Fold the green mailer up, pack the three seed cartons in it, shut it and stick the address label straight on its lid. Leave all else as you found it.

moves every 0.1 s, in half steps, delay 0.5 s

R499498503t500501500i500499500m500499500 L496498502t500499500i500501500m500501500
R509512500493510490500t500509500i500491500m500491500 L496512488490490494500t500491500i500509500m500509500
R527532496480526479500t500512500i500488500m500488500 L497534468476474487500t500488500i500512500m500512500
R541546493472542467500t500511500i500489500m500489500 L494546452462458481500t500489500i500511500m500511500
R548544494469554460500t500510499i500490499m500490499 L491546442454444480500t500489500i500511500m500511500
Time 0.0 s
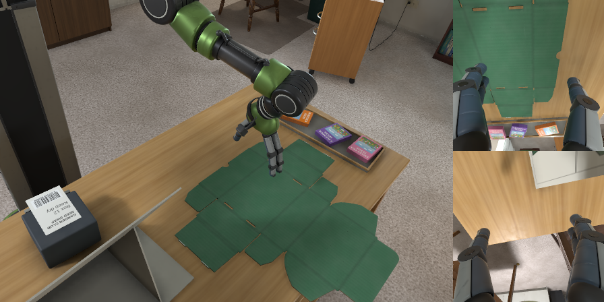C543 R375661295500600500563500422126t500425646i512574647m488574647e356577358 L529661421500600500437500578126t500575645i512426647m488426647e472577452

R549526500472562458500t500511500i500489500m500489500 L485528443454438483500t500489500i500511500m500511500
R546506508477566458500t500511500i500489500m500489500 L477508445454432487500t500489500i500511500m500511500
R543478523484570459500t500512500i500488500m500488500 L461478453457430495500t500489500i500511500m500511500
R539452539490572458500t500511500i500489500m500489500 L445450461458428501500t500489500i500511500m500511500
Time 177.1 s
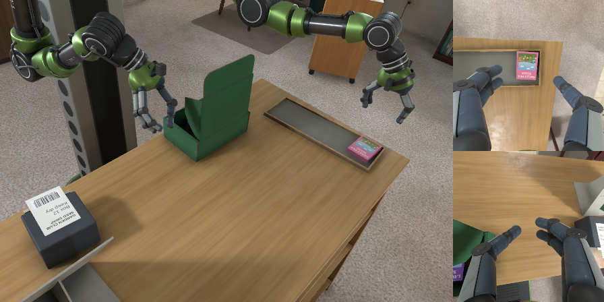C543 R470645422537573442431480430023t500479645i512519646m488520646e374645483 L621648456515598515569500427083t500551646i512450647m488450646e529604510

R497548500e509560495 L496548501e503554497
R497534500e510552493 L496534501e503544497
hold
hold
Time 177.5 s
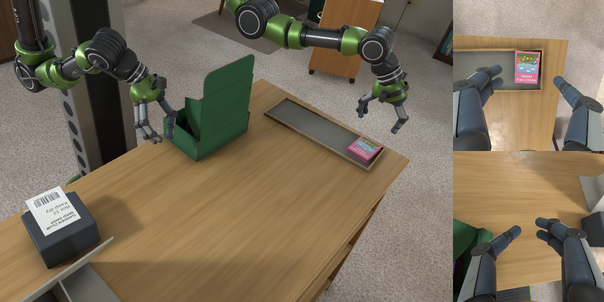C543 R470653422537573442431480430023t500479645i512519646m488520646e374652483 L621656456515598514569500427083t500551646i512450647m488450646e529611510

hold
L499498501
hold
hold
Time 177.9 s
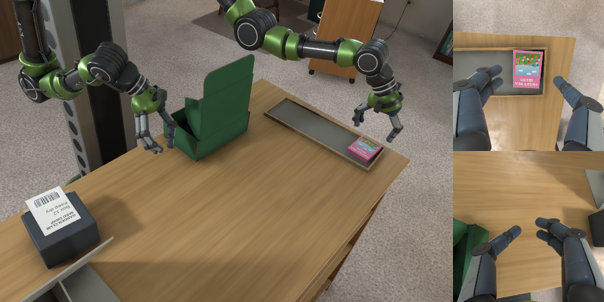C543 R470661422537573442431480430023t500479645i512519646m488520646e375661482 L620664456515598515569500427083t500551646i512450647m488450646e529620510

L494534503500498500500
L489564502500496500500
R499500501 L487584504
L491576503500496500500
L494558503
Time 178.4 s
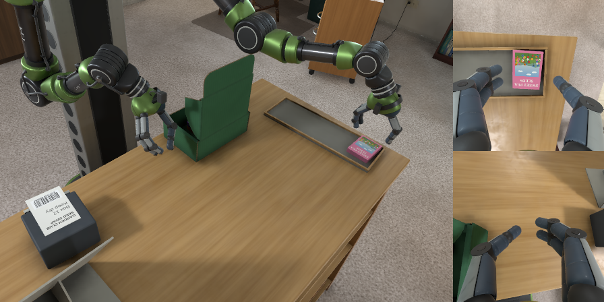C543 R470662422537573442431480430023t500479645i512519646m488520646e375663482 L621665456515598514569500427083t500551646i512450647m488450646e529621510

L496540501
L491524505
L487512512
L484506515
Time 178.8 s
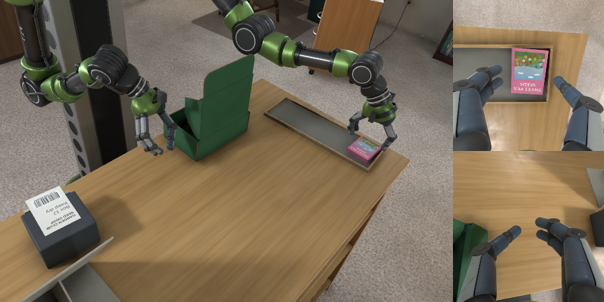C543 R470662422537573442431480430023t500479645i512519646m488520646e375663482 L619674456515598515570500429083t500551646i512450647m488450646e528623510

L483504516
L487506512
L491506508t500497500
hold
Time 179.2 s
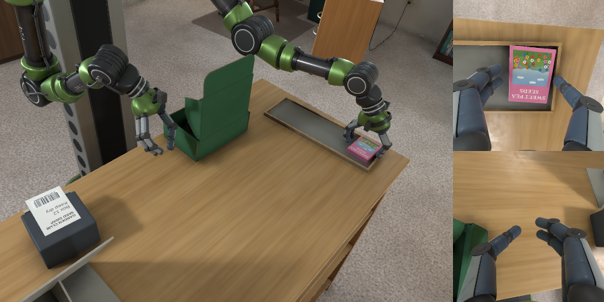C543 R470662422537573442431480430023t500479645i512519646m488520646e375663482 L619680457515598515571500429083t500551646i512450647m488450646e527624510

Lm500502501
Lt500492501i500505500m500506501
Lt500487500i500508500m500509500
Lt500485500i500509500m500510500
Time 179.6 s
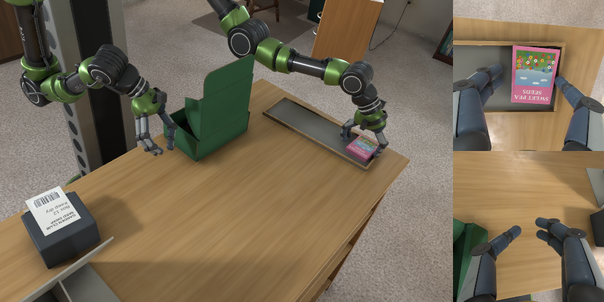C543 R470662422537573442431480430023t500479645i512519646m488520646e375663482 L617681458515598514571499429086t500553645i512450647m488450646e525628512

Lt500489500i500504500m500507500
Lm500503500
L500502500t500491500i500503500m500505500
L504500496t500490500i500504500
L504500496m500505500
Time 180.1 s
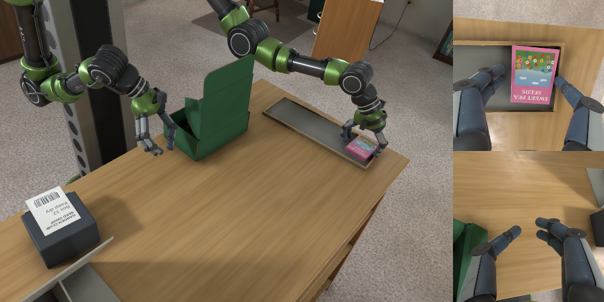C543 R470662422537573442431480430023t500479645i512519646m488520646e375663482 L617681458515598514571499429074t500548645i512456647m488456646e525628512

L503500497t500483498i500512498m500513498
Li500513498m500514498
L499498501m500515498
L499488501
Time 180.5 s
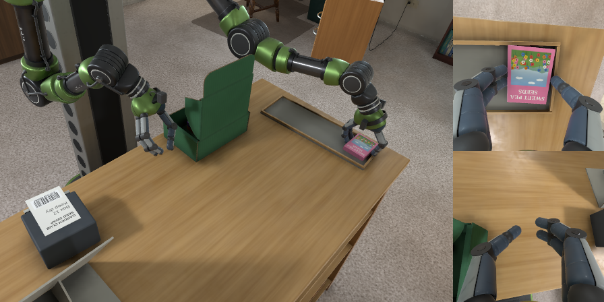C543 R470662422537573442431480430023t500479645i512519646m488520646e375663482 L617681458515598514571499429069t500545645i512459647m488459646e525628512

L499474501
L499454501m500513499
L492438500499502499500
L455438496492510497500
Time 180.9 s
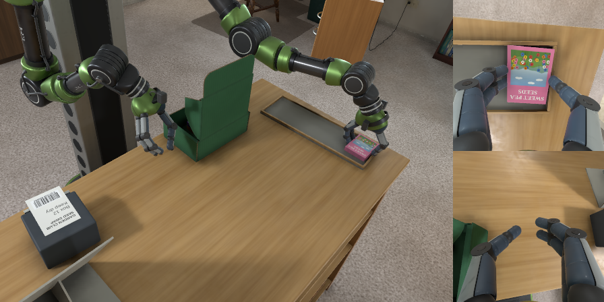C543 R470662422537573442431480430023t500479645i512519646m488520646e375663482 L618681458515598514571500429064t500541645i512460646m488460646e526626511

L411446493485518495500
L371452495480526494500
L350450501479530492500
L341444509482532490500
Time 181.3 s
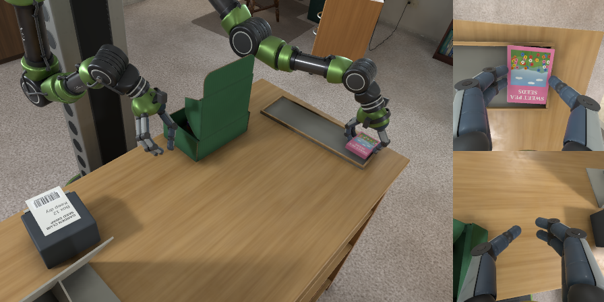C543 R470662422537573442431480430023t500479645i512519646m488520646e375663482 L618676458515598515571500429064t500541645i512460646m488460646e526626511

L341438518483532488500
L344432526488534487500
L346426529490534487500
L351420531496534484500
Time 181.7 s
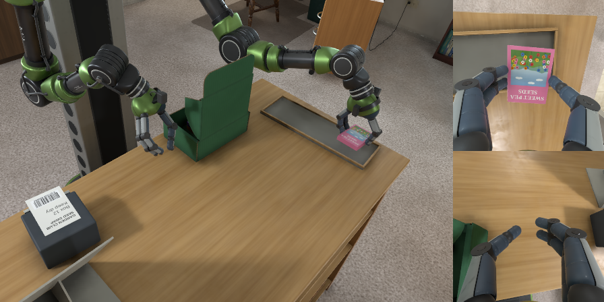C543 R470662422537573442431480430023t500479645i512519646m488520646e375663482 L606669457519598506564493424064t500541645i512460646m488460647e519635515

L353412528501536483500
L361402521503536480500
L370394510505538479500
L386384487506538480500
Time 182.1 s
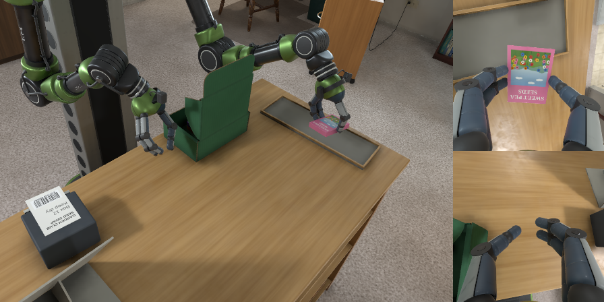C543 R470662422537573442431480430023t500479645i512519646m488520646e376663482 L583660459525597494549482415064t500541645i512460646m488460647e503650523

L401378462506540483500
L414376435505540490500
L422378420502542496500
L421382413496544504500
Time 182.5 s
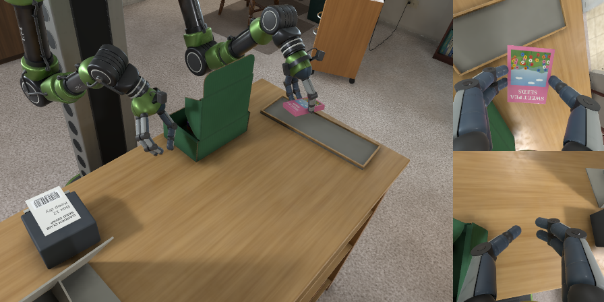C543 R470662422537573442431480430023t500479645i512519646m488520646e376663482 L559644462534593487528477407064t500541645i512460646m488460647e490657529

L412388415490548510500
L397396426487554515500
L383406443485560519500
L368422468485566522500
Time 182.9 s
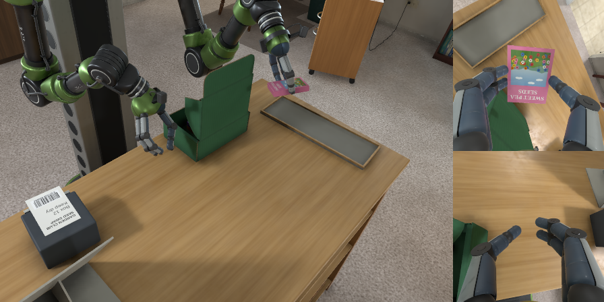C543 R470662422537573442431480430023t500479645i512519646m488520646e376663482 L547629456538591483509478403064t500541645i512460646m488460647e492654522

L357438494485570525500
L352460524488572525500
L351482549489572524500
L358506574492570521500
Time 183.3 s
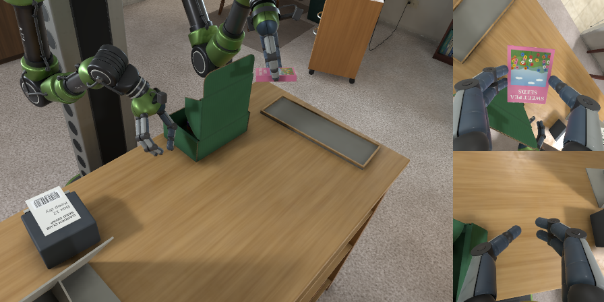C543 R470662421537573442431480430023t500479645i512519646m488520646e376663482 L533612443528591471486474405064t500541645i512460646m488460647e498645508

L366526588495566518500
L378550595498558513500
L392574596501550510500
L417604581506536503500
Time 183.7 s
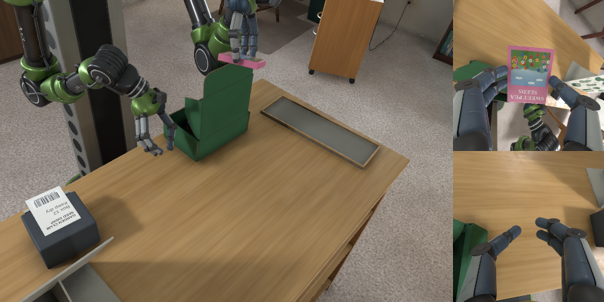C543 R470662422537573442431480430023t500479645i512519646m488520646e376663482 L512603441505591458458464417064t500541645i512460646m488460647e500640502

L447628561507520496500
L482646539513502488500
L511654523518490478500
L535654517524484470500
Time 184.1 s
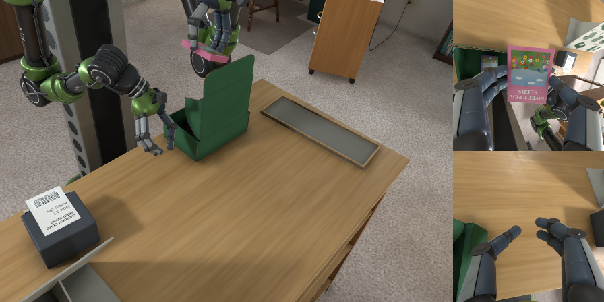C543 R470662422537573442431480430023t500479645i512519646m488520646e376663482 L491607453484589457436458436064t500541645i512460646m488460647e497645508

L549654517528482463500
L556650527532484459500
L560644537534486457500
L547608535527490464500
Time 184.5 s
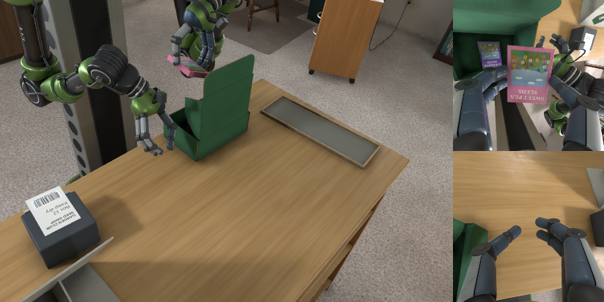C543 R470662422537573442431480430023t500479645i512519646m488520646e376663482 L484626462482591463429462441064t500541645i512460646m488460647e485657524

L529566525
L512528513507498487500
hold
hold
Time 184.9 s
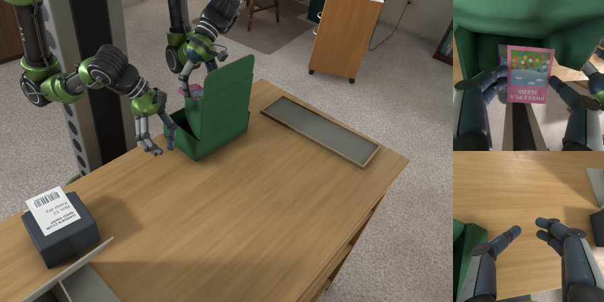C543 R470662422537573442431480430023t500479645i512519646m488520646e376663482 L492652466505597478429487430064t500541645i512460646m488460647e472663541

hold
L494528497
L490554493
L489570491
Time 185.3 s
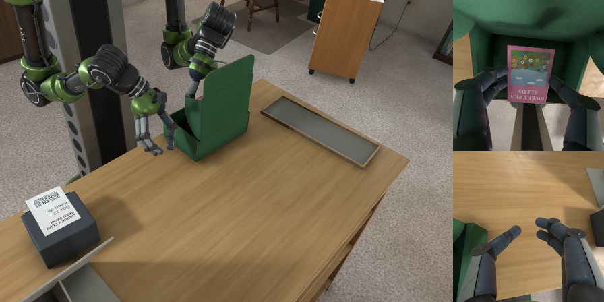C543 R470662422537573442431480430023t500479645i512519646m488520646e376663482 L497661469515598485430500428064t500541645i512460646m488460647e469664545

L492564494
L496550498
L497534500
L499520501
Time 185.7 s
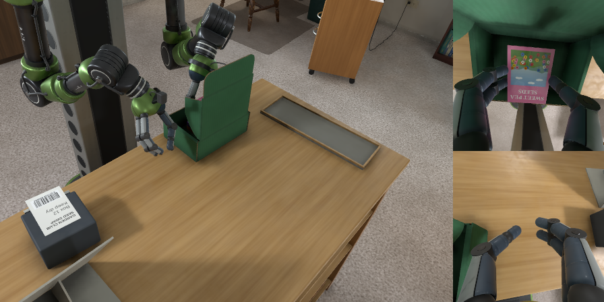C543 R470662422537573442431480430023t500479645i512519646m488520646e376663482 L496664468515598486430500428064t500541645i512460646m488460647e468664547

L499510501
hold
hold
hold
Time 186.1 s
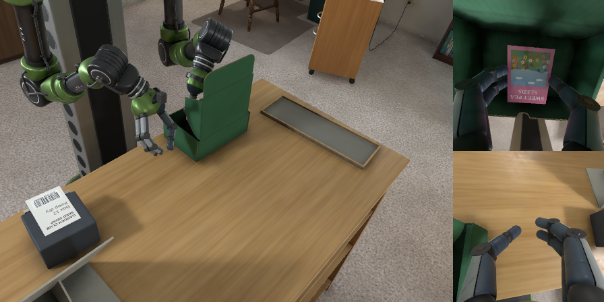C543 R470662422537573442431480430023t500479645i512519646m488520646e376663482 L495672468515598486430500428064t500541645i512460646m488460647e465664551

hold
Lt500493499i500506499m500507499
Lt500499500i500501500m500500501
Lt500501500i500498500m500498500
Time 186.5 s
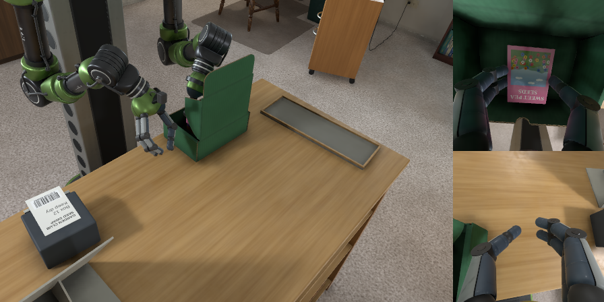C543 R470662422537573442431480430023t500479645i512519646m488520646e376663482 L495674467515598485430500428064t500541645i512460646m488460647e464664553

Lt500502500i500497500m500497500
Lt500503500i500496500m500497500
Lt500508500i500492500m500492500
Lt500515500i500485500m500485500
Lt500521500i500479500m500478499
Lt500520501i500479500m500481500
Lt500514500m500486499
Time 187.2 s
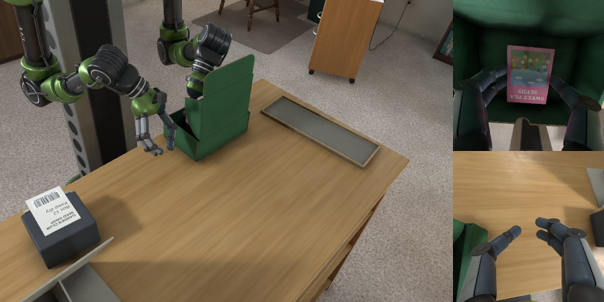C543 R470662422537573442431480430023t500479645i512519646m488520646e376663482 L495674468515598485430500428070t500544645i512457646m488457647e464664553

hold
hold
Lm500499500
hold
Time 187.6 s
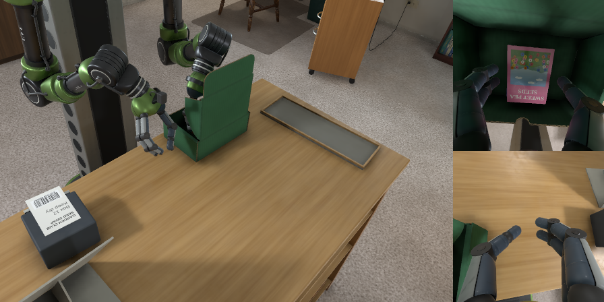C543 R470662422537573442431480430023t500479645i512519646m488520646e376663482 L495674468515598485430500428104t500561645i512440647m488440647e464664553

L499488501
L499470501
L501444504
L505420509
L507422510
L504444510
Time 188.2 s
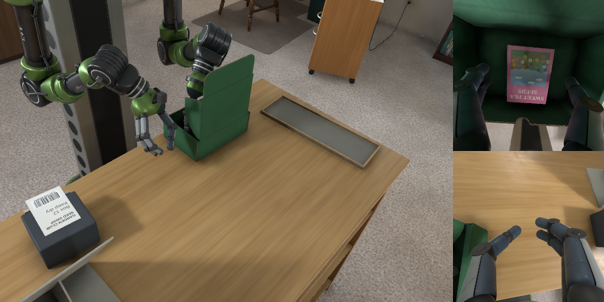C543 R470662422537573442431480430023t500479645i512519646m488520646e376663482 L495674468515598485430500428124t500571645i512430647m488430646e464664553

hold
hold
hold
L499498501
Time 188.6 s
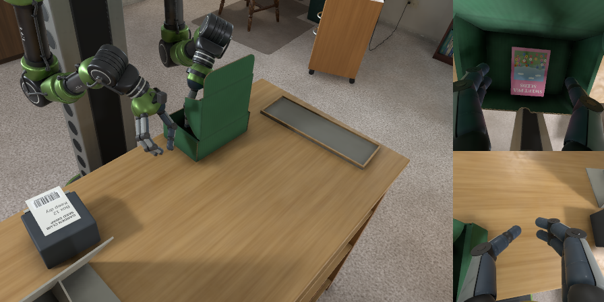C543 R470662422537573442431480430023t500479645i512519646m488520646e376663482 L496666468515598485430500428124t500571645i512430647m488430646e466664550

hold
R499496501 L499496501
R499486501e501488499 L499486501e501488499
R499472501e501472499 L499472501e500472500
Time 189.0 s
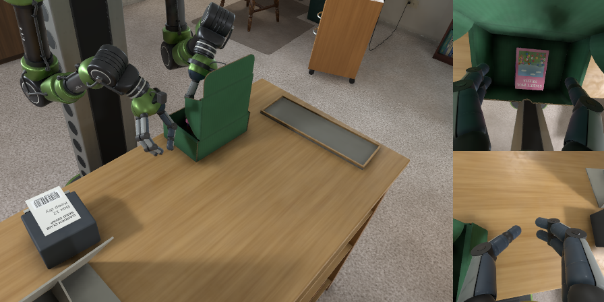C543 R470662422537573442431480430023t500479645i512519646m488520646e376663482 L496661469515598485430500428124t500571645i512430647m488430646e468664546

R499454501e501456499 L499454501e501456499
R499438501e506448497 L499438501e503446494
R499430501e509444495 L499430501e505442490
R499432501e507442496 L499432501e504440493
R499436501e503442497 L499436501e502440496
R499440501e501442499 L499440501e501440499
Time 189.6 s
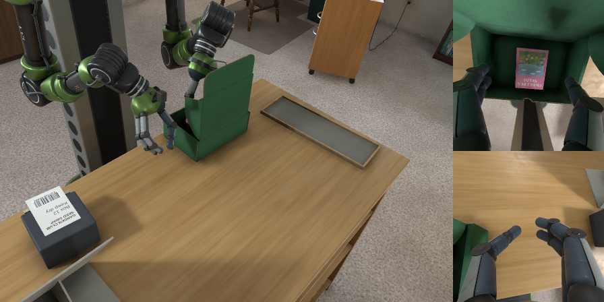C543 R470660422537573442431480430023t500479645i512519646m488520646e376662482 L496659469515598485430500428124t500571645i512430647m488430646e469662545

R499440501e501442499 L499440501e501442499
R499444501e500442500 L499444501e500442500
R499444501e500442500 L499444501e500442500
R499442501e500442500 L499442501e500442500
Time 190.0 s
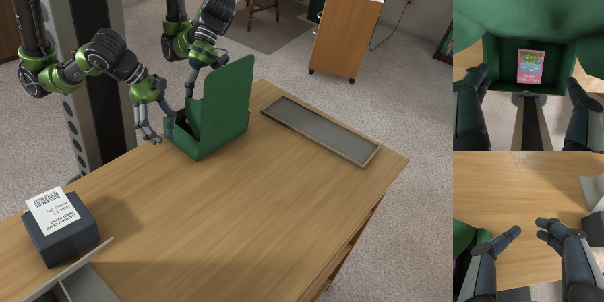C543 R470651422537573442431480430023t500479645i512519646m488520646e377654481 L496650469515598485430500428124t500571645i512430647m488430646e469654544

R499442501e501442499 L499442501e500442500
R500440503e501442499 L499442501e500442500
R500442503e501442499 L499442501e500442500
R500448503e499442501 L500448503e498442504
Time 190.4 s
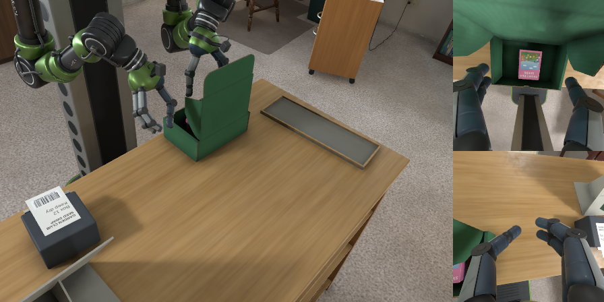C543 R470641422537573442431480430023t500479645i512519646m488520646e377643481 L496640469515598485430500428124t500571645i512430647m488430646e469643544

R499460501e493444504 L500458503e495448510
R499476501
L499488501
hold
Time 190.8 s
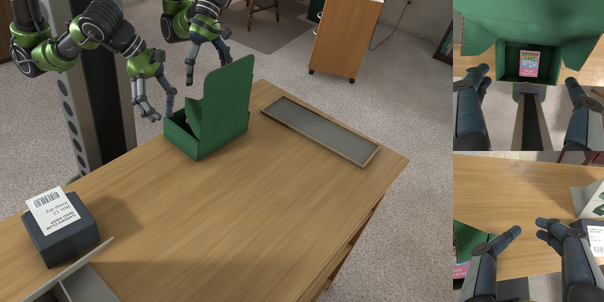C543 R470633421537573442431480430023t500479645i512519646m488520646e377636481 L496632469515598485430500428124t500571645i512430647m488430646e469637544

R499496501
hold
hold
hold
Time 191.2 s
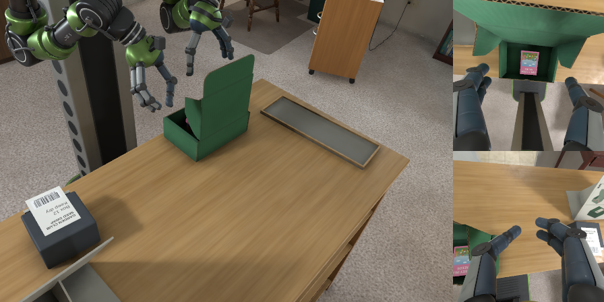C543 R470626421537573442431480430023t500479645i512519646m488520646e376628482 L496625469515598485430500428124t500571645i512430647m488430646e469629545

L489492486502494523500
L481482465506490547500
L476454443505492567500
L479424429505498575500
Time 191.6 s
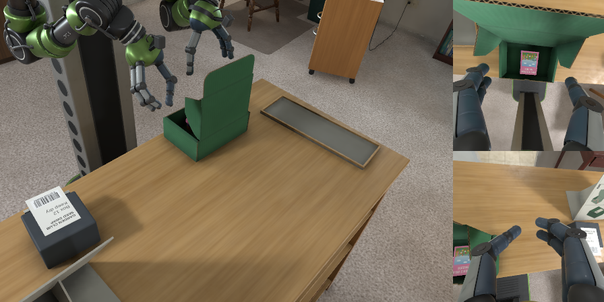C543 R470626421537573442431480430023t500479645i512519646m488520646e376627482 L496625469515598485430500428124t500571645i512430647m488430646e469628545

L495396425503506577500
L519380427502510572500
L558388437502510567500
L595408446501508559500
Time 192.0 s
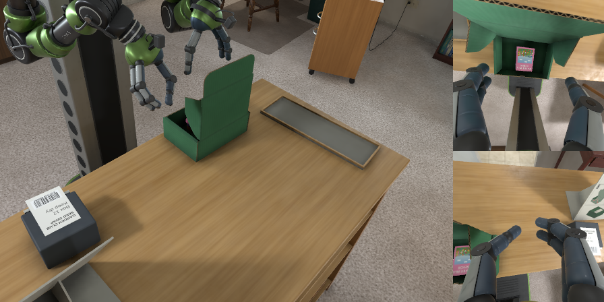C543 R470626422537573442431480430023t500479645i512519646m488520646e376627482 L494623465498599487434490426124t500571645i512430647m488430647e473627540

L627446460500502552500
L645484473497496547500
L650522487497490541500
L647550499495484538500
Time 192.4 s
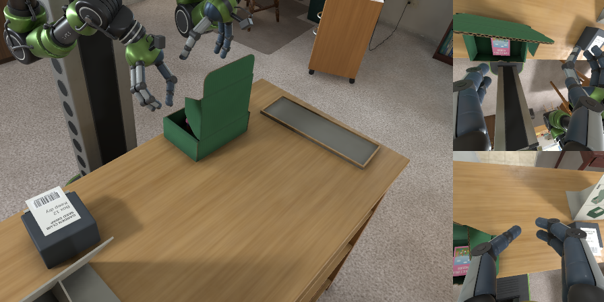C543 R470626421537573442431480430023t500479645i512519646m488520646e376627482 L494607453461591490440466427124t500571645i512430647m488430647e488620523

L636576510492480535500
L624598518489474535500
L608616524485468539500
L591628530482462545500
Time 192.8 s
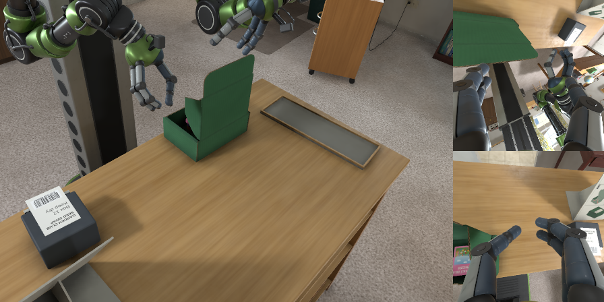C543 R470626421537573442431480430023t500479645i512519646m488520646e376627482 L511601448440579490449453428124t500571645i512430647m488430647e500613517

L570628528477456549500
L549622523477452552500
L531604515476450553500
L521588511477448555500
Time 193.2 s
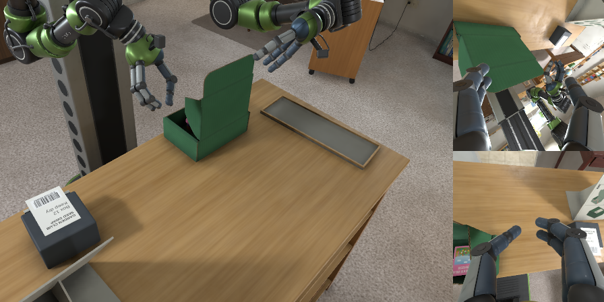C543 R470626422537573442431480430023t500479645i512519646m488520646e375627482 L532612448427565481467442426124t500571645i512430647m488430647e510609520

L517574509477446555500
L515564508480448552500
L511544506486460541500
L507524504
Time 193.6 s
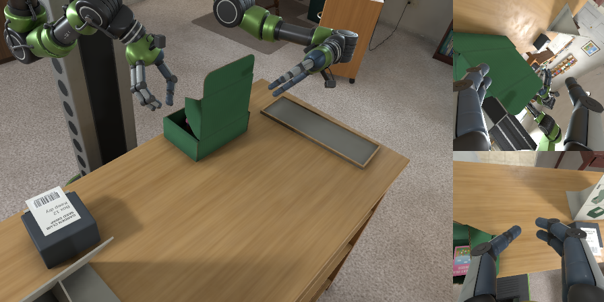C543 R470626422537573442431480430023t500479645i512519646m488520646e375627482 L543632452419537455506428431124t500571645i512430647m488430647e512611529

hold
L500502500
hold
hold
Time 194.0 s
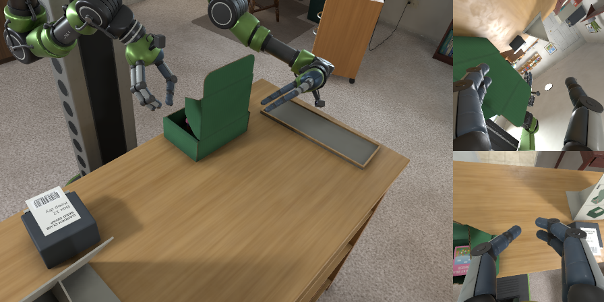C543 R470626422537573442431480430023t500479645i512519646m488520646e376627482 L546641452426512433539427444124t500571645i512430647m488430647e508615533

hold
hold
hold
hold
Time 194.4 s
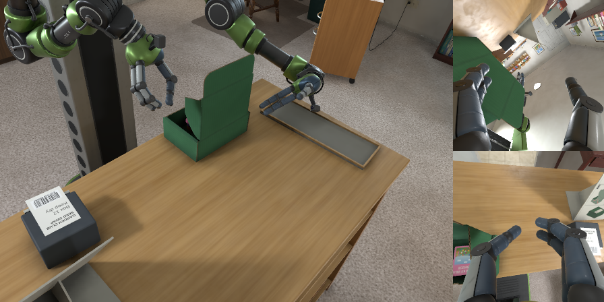C543 R470626422537573442431480430023t500479645i512519646m488520646e376627482 L547643452431505428548429448124t500571645i512430647m488430647e506616535

L497496500
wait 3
B500501500
B496509500
B489522501
B483533501
